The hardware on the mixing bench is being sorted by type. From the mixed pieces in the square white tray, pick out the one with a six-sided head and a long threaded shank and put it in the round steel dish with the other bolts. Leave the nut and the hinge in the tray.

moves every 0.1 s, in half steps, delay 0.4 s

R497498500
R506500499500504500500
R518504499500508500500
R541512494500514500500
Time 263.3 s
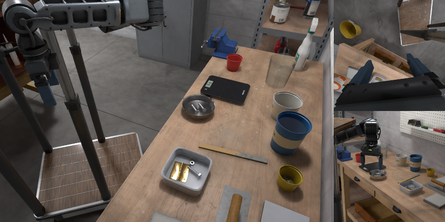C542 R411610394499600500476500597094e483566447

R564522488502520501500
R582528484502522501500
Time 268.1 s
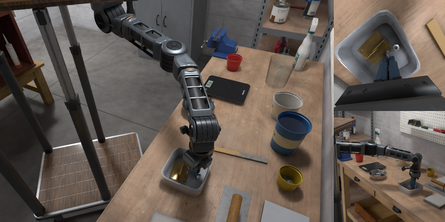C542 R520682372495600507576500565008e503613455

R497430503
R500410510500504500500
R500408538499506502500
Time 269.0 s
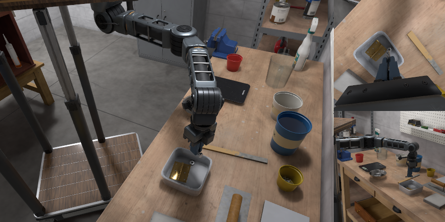C542 R521661382494600505579501561008e513603466

R499500615499510504500
R499500615497510503500
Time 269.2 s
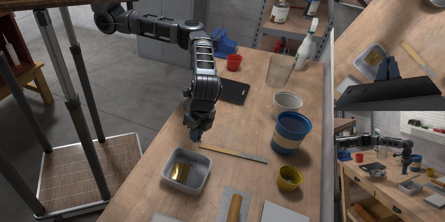C542 R521658394494600504581502559008e521602478

R499500615497510503500e518520618
R501502614497510503500e511522614
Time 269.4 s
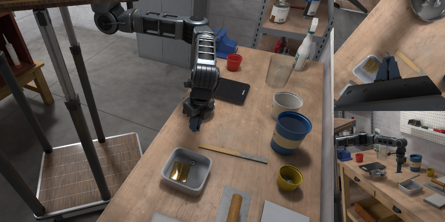C542 R522658406493600503583504555008e527603491

R500508611496510505500e503520613
R498520604496510505500
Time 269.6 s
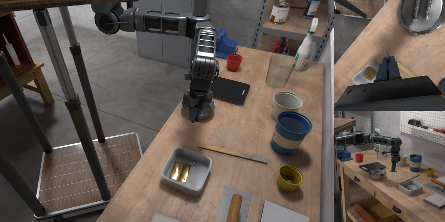C542 R522659418492600502585506552008e531604503

R498528588497510503500
R497534557499508502500
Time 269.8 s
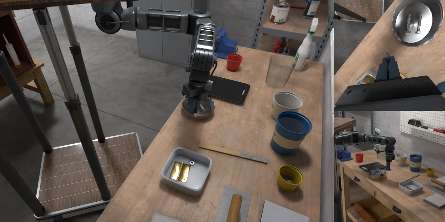C542 R522659427491600501587507550008e533605516

R497530529499506502500
R498516509
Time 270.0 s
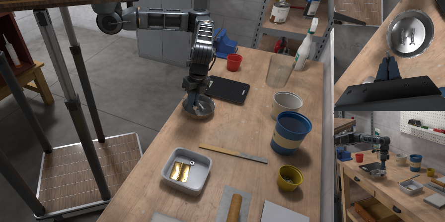C542 R522660439490600500588509546008e534607528

hold
hold
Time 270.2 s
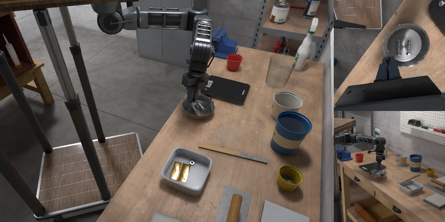C542 R522664450489599499590510542008e533610539

R497496500
R497498500
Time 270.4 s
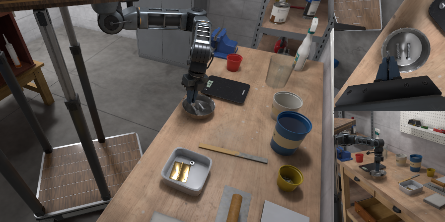C542 R522667452488599499591511540008e532612542

R497508503498504499500
R496522505498506499500
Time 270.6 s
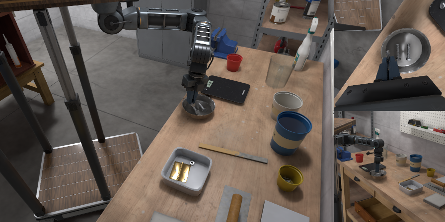C542 R522668452488599499591511541008e532613543

R496540505500506500500
R496550502500506500500
R497544500
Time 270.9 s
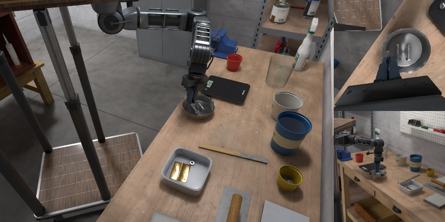C542 R522668452488599499591511540008e532613543

R497528500500502497510
R497514500501500498504
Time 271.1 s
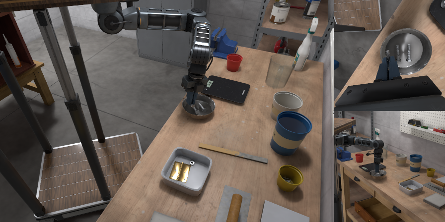C542 R522670453489599499592511538008e532614544

R497506500500500500500
hold
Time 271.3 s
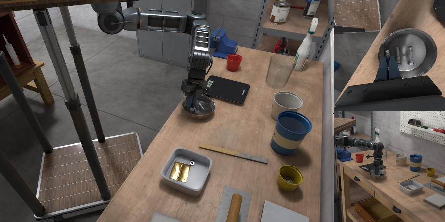C542 R522674453489599499592511537008e531617544

hold
hold
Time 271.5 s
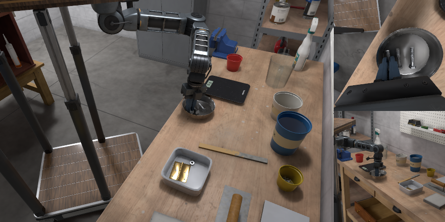C542 R522680453489599499593511536008e531619544

hold
hold
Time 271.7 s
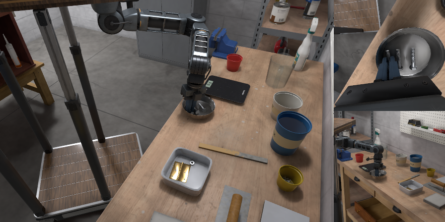C542 R522680453489599499593510536008e531619543

hold
hold
